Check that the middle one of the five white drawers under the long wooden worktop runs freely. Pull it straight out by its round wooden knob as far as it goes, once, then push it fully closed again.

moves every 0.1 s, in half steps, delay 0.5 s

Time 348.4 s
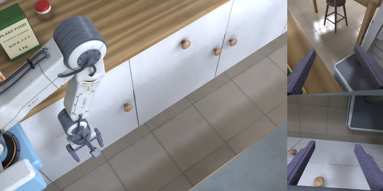C560 R437771352500600500418500443080e456638363 L337751346587549501506491401080e283647343

hold
R513506510502500497500
R535516523506502492500
R565528543511504486500
R591538562515506479500
R610544577521506475500
R621544585523506472500
R628542590524508471500
R631538592527508470500
R632534598528508469500
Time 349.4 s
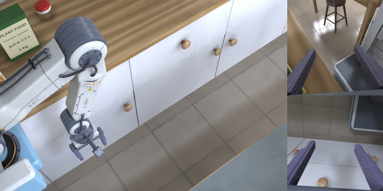C560 R443774356505600503417506444080e457640364 L337751346587549501506491401080e283647343

R632528598530506470500
R632522601530506470500
R631516602533506469500
R630508604534506468500
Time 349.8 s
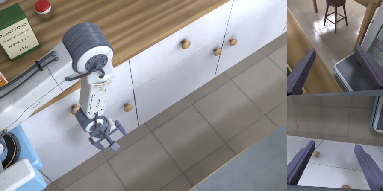C560 R461781368519597514418524449080e459647365 L337751346587549501506491401080e283647343

R629502605537506467500
R623496603535506469500
R615490597537504470500
R598484585533502475500
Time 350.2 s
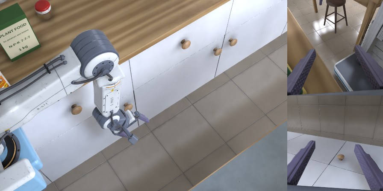C560 R481785383534590527421544457080e461656367 L337751346587549501506491401080e283647343

R581482572529502477500
R557484550522502484500
R533490529
hold
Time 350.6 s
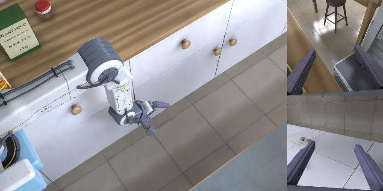C560 R501786399549576541429563469080e462666368 L337751346587549501506491401080e283647343

hold
hold
R500500500
hold
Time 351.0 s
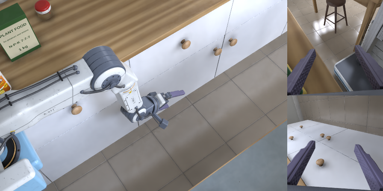C560 R513784410558564551436574480080e462672369 L337751346587549501506491401080e283647343

hold
L500498500
hold
Re500500500 Le502498497
Re500500500 Le502500494
R500498500
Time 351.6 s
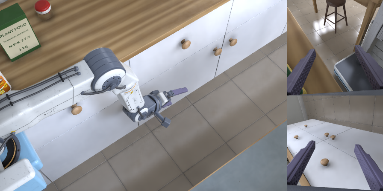C560 R514783411559562552437575481080e462673369 L337751346587549501506491401080e283647343

Re498498499 Le503500492
Re498498499 Le504500491
Re498500499 Le506500489
Re498500499 Le505500486
Re497500498 Le506500485
Re497500498 Le508500483
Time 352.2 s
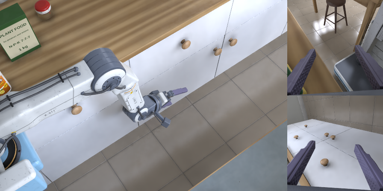C560 R514783411559562552437575481080e462673369 L337751346587549501506491401080e283646342

Re495500496 L500498500e509500482
Re495500496 Le510502480
Re494502495 Le509502477
Re492502494 Le511504476
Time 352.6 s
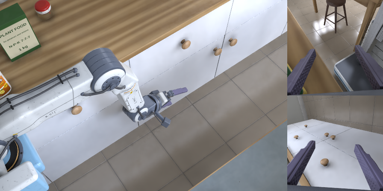C560 R514783411559562552437575481080e462673369 L337751346587549501506491401080e284647340

Re490502493 Le513504472
Re490502493 Le514506471
Re489504492 Le514506468
Re487504490 Le515508466
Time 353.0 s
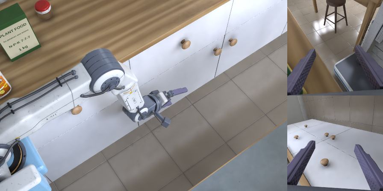C560 R514783411559562552437575481080e461673368 L337751346587549501506491401080e285647338

Re486504489 Le516508465
R500498500e484504488 Le517510463
Re483506490 Le519512462
Re481506488 Le518514459
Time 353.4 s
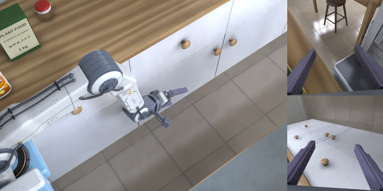C560 R514783411558562552437575481080e459673367 L337751346587550501506492401080e287647333

Re480508487 Le519516457
Re478510486 Le521518455
Re478510486 Le521520455
Re476512485 Le521520455
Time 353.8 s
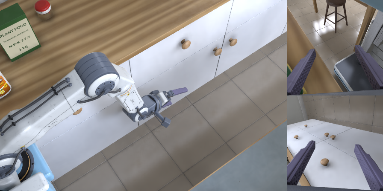C560 R514783411558562552437575481080e457674366 L337751346587550501506491401080e290649328

Re476512485 Le521522455
Re476514485 Le521524455
Re475514484 Le521526455
Re475516484 Le521528455
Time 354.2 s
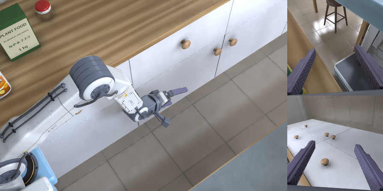C560 R514783411559562552437575481080e454675364 L337751346587550501506491401080e293651321

Re473516483 Le521530455
Re473518483 Le521532455
Re473520483 Le519534457
Re473520483 Le519536457
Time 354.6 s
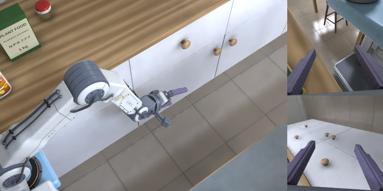C560 R514783411559562552437575481080e450677361 L337751346587550501506491401080e296655314

Re472522481 Le519536457
Re472522481 Le518540459
Re472524481 Le518540459
Re472526481 Le519542462
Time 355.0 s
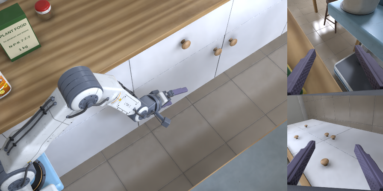C560 R514783411558562552437575481080e446680359 L337751346587550501506491401080e300659307

Re472526481 Le519544462
Re472528481 Le517546463
Re472530481 Le516546465
Re472530481 Le515548466
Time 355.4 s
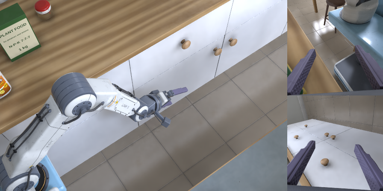C560 R514783411558562552437575481080e441683356 L337751346587550501506491401080e303665301

R501500498e475530484 Le514544471
Re478528486 Le512540474
Re480524487 L500500500e511536478
Re483522490 Le509532482
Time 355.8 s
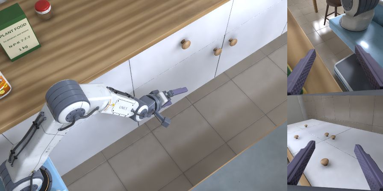C560 R514783411558562552437575481080e437687353 L337751346587550501506491401080e305672295

Re484522491 L500502500e506530485
Re486520492 Le505526486
Re488518493 Le506524489
R500502500
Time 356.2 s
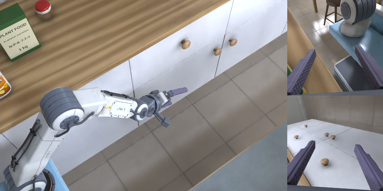C560 R514783411558562552437575481080e433691351 L337751346587550501506491401080e307678290

Re492514497 Le503516492
hold
Re495510496 Le502514494
hold
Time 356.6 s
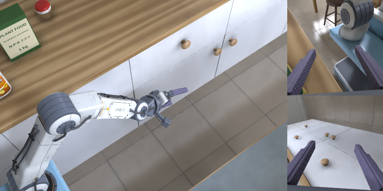C560 R514783411558562553437575481080e431694349 L337751346587549501506491401080e309682288

hold
hold
hold
R503506522502496494500
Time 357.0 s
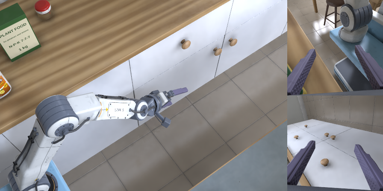C560 R514783411558562552437575481080e430696349 L337751346587549501506491401080e309684287

R504512548504492488500
R508520580508488479500
R511522603510484473500
R512528618512482467500
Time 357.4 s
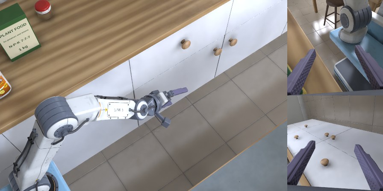C560 R514783411558562553437575481080e429696348 L337751346587549501506491401080e309685287

R513528630512480464500
R513530634513480462500
R512530636515480464500
R509530636515480464500
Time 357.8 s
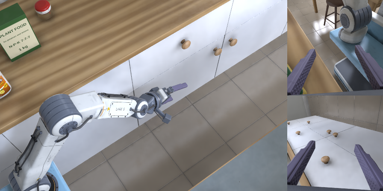C560 R515786421560555558444581481080e433700354 L337751346587549501506491401080e309685287

R507530635515480464500
R506528626513480465500
R505526614514482468500
R506520596512484474500
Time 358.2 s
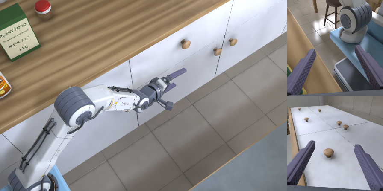C560 R517790441563540567462591481080e439711365 L337751346587549501506491401080e309685287

R504516578509488477500
R501510553
hold
hold
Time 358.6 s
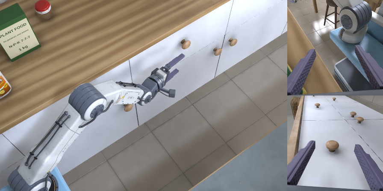C560 R518794461561523576482597485080e443727376 L337751346587549501506491401080e309685287

R500500503501498498500
hold
hold
hold
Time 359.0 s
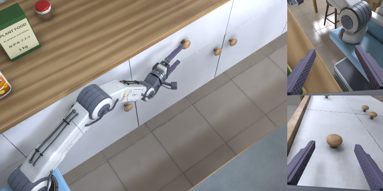C560 R519796471559514579492599488080e445737381 L337751346587549501506491401080e309685287

R509502514
R520504530
R528508546
R532510554499500502500
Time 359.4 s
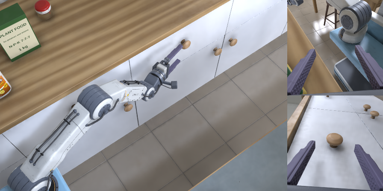C560 R519797471559514580492599489080e445737381 L337751346587549501506491401080e309685287

R534508555
R534508555
R530506547502500501500
R523506539
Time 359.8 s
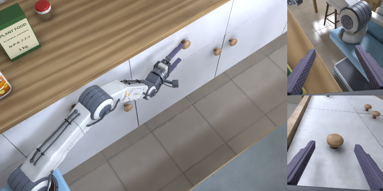C560 R521797474559514580492599489080e446741383 L337751346587549501506491401080e309685287

R515502524
R508502513
hold
hold
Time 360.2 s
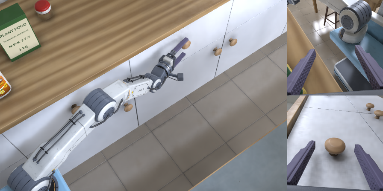C560 R526798483558514580492599488080e447752385 L337751346587549501506491401080e309685287

hold
hold
R500500500500500500460
R500500500500500500460
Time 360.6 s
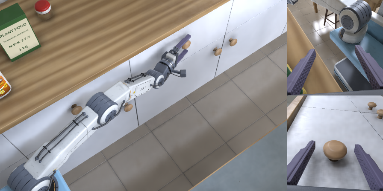C560 R528799486558514580492599489080e447758386 L337751346587549501506491401080e309685287

R500500500500500500460
R500498500500500500490
R500498500500500500490
R500498500500500500490
hold
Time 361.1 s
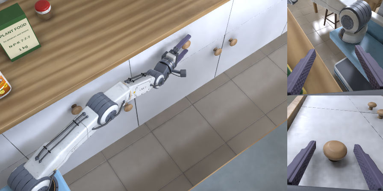C560 R528799486558514580491599489048e447758386 L337751346587549501506491401080e309685287

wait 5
R517496478
R533496452
R556496417500502500500
R575496392500504500500
R584496380
R589496374500506500500
R591496371
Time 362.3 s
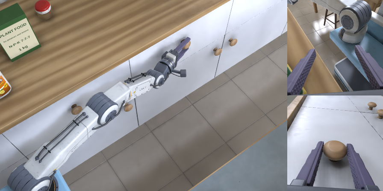C560 R529799486558514580491599489045e448757385 L337751346587549501506491401080e309685287

R592496369500506500500
R592496369
R593496368500506500500
R593496368
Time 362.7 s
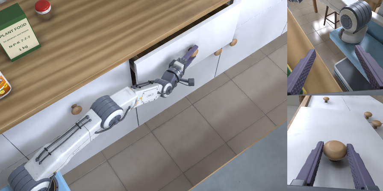C560 R539799471558514580491599489046e454753377 L337751346587549501506491401080e309685287

R592496369500506500500
R590496372
R584496380501506498500
R574496393501506498500
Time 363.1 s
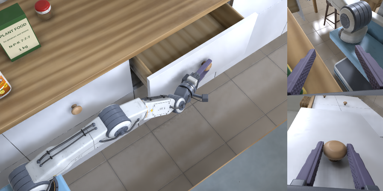C560 R552799453559514579491599489046e461752367 L337751346587549501506491401080e309685287

R565496406501506498500
R554496421
R548496431
R540496443501504498500
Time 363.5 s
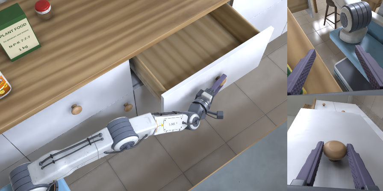C560 R564799434560515578491599489046e467756357 L337751346587549501506491401080e309685287

R533496452
R527496460
R521496468
R519496472
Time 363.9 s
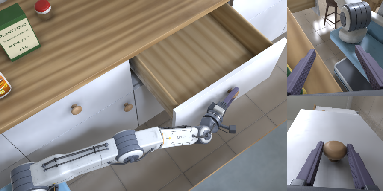C560 R574799421561515577490599488046e470762350 L337751346587549501506491401080e309685287

R516496475
R515496476
R514496478
R512496481
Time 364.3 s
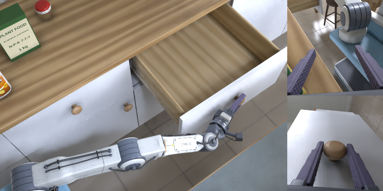C560 R578799415562515577490599488046e472766347 L337751346587549501506491401080e309685287

R509496484501504498500
hold
hold
hold
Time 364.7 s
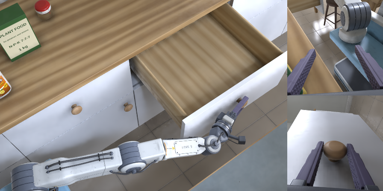C560 R580799412562515577490599488045e472770346 L337751346587549501506491401080e309685287

hold
R494496508
R477496535501502498500
R449496572
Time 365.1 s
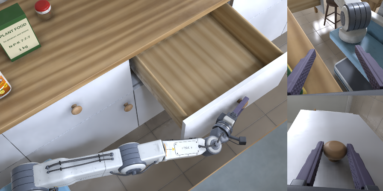C560 R580799412562515577490599488046e472770346 L337751346587549501506491401080e309685287

R423496610501496498500
R407496635
R401496643502492501500
R400496645
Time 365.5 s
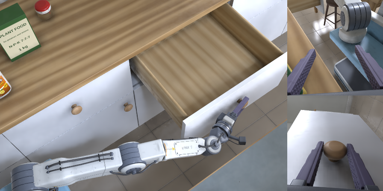C560 R580799412563515576490599489046e472767346 L337751346587549501506491401080e309685287

R400496645
R402496642500494500500
R404496640
R404496640500494500500
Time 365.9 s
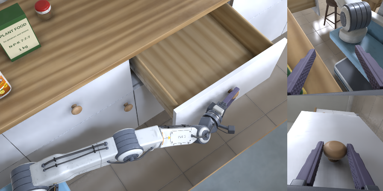C560 R569799428563514576491599489046e468756355 L337751346587549501506491401080e309685287

R404496640500494500500
R408496634500494500500
R415496624500494500500
R426496607
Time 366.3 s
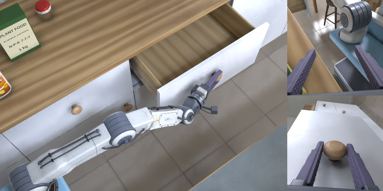C560 R554799448562514577491599489046e461751367 L337751346587549501506491401080e309685287

R436496592
R448496576500496500500
R459496562
R466496549
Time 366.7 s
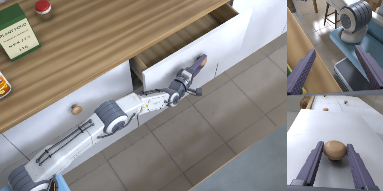C560 R541799468561514578491599489046e454752377 L337751346587549501506491401080e309685287

R474496538
R479496532
R484496525
R487496520
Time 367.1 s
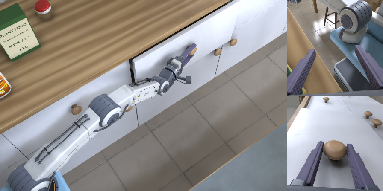C560 R532799480560514579491599489046e449755384 L337751346587549501506491401080e309685287

R488496519
R490496517
R490496517
hold
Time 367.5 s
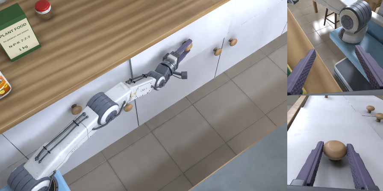C560 R529799484560514579491599489045e447756386 L337751346587549501506491401080e309685287

R494496511500496500500
hold
hold
hold
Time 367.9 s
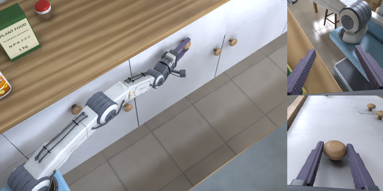C560 R528799486560514579491599489045e447757386 L337751346587549501506491401080e309685287

L500500500
R494496511500498500535
R497496508
R504502495
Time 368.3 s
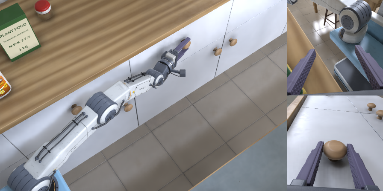C560 R528799486559514579491599489045e447757386 L337751346587549501506491401080e309685287

R507502490
R503500490 L500500500
R485498479
R464492461
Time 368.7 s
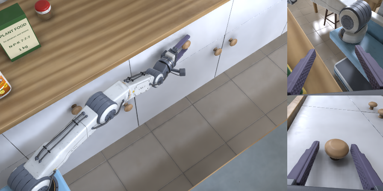C560 R527798488558514580492599489080e446758387 L337751346587549501506491401080e309685287

R450486430
R445482402
R454480384
R465480379
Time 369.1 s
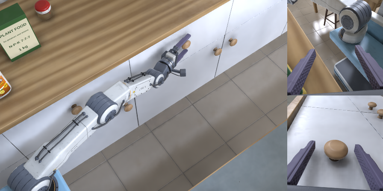C560 R528799486558514580491599489080e447756386 L337751346587549501506491401080e309685287

R474482391
R482484410
R488490439
hold
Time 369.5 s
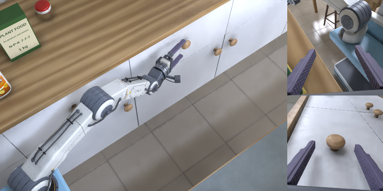C560 R520796473559514580492599489080e445739382 L337752346587549501506491401080e309685287

hold
hold
hold
hold
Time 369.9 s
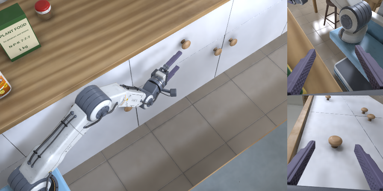C560 R517794458559514580492599489080e445728375 L337751346587549501506491401080e309685287

hold
hold
hold
R503502500
hold
